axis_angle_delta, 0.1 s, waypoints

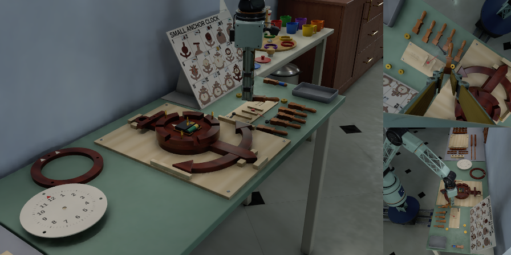R 809 -246 110, 0 -2 -100, -41 91 -2, 23. Base. Camera 175 898 657, 53 -71 -46, -80 -60 -1

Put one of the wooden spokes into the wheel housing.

position: 3.8 14.0 1.5; rotation: 0.07 0.01 1.00 12.1; gripper: 0.0
base: 0.0 0.0 0.0
